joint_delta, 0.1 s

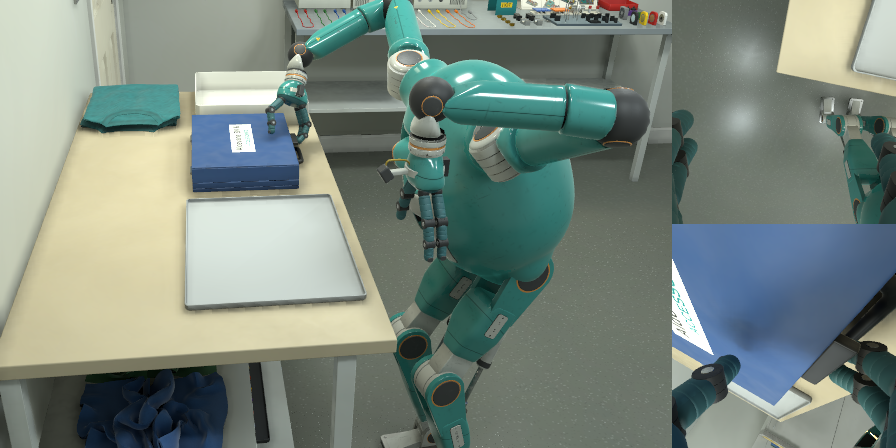R joints 100 133 -104 120 -34 49 -37, 346 -404 77, 33 58 -74, -88 -10 -47, 66, tips 0 -42 146, 12 41 146, -12 42 147. L joints 73 128 -39 120 -57 90 -67, 325 425 212, 1 0 -100, 0 -100 0, 126, tips 0 75 145, 12 -74 147, -12 -74 147. Torso joints 420. Base. Camera 832 1477 827, -29 -84 -46, -95 30 4

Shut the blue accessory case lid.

R498495494498500493495498t500500500i500496500m500498499 L500499501500500500500500
